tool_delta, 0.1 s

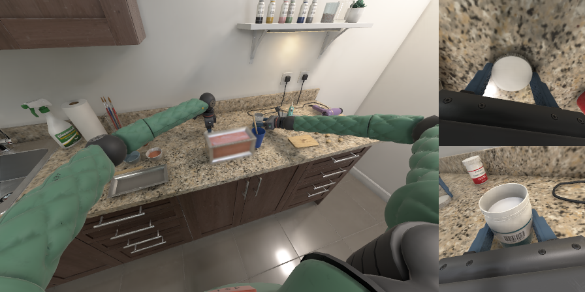R 253 519 847, -78 29 56, 59 0 81, 60. L -65 541 751, 0 100 0, -16 0 99, 66. Camera 558, 0 66 76, 100 0 0

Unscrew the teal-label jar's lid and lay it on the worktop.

R498499501500500500520 L500499500500500500511
